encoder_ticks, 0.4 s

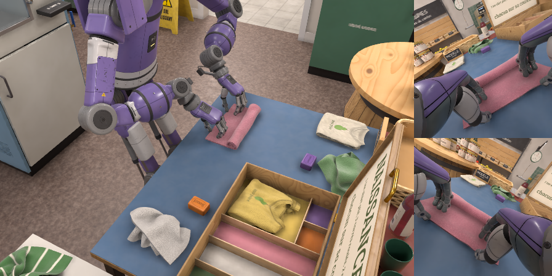R joints 26 42 -62 127 -11 -67 73, 330 -62 817, 9 16 -98, 99 9 10, 25, tips 15 27 124, 21 66 125, 4 68 125, -13 68 122. L joints 50 49 -87 127 -10 -67 92, 336 74 817, 8 -17 -98, -99 9 -10, 26, tips 15 -27 124, 21 -68 126, 4 -67 125, -13 -68 122. Torso joints 487. Base. Camera 765 -1006 1699, -33 67 -66, 89 45 0
2349,2522,1345,3493,1924,1287,2875,25,15,27,124,21,66,125,4,68,125,-13,68,122,2616,2601,1053,3491,1939,1284,3099,26,15,-27,124,21,-68,126,4,-67,125,-13,-68,122,487,0,0,2048

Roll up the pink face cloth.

2349,2521,1344,3489,1923,1290,2876,0,16,44,120,20,56,123,4,61,124,-13,60,122,2618,2600,1048,3486,1937,1288,3102,9,16,-40,121,21,-57,123,4,-64,124,-13,-61,122,487,0,0,2048
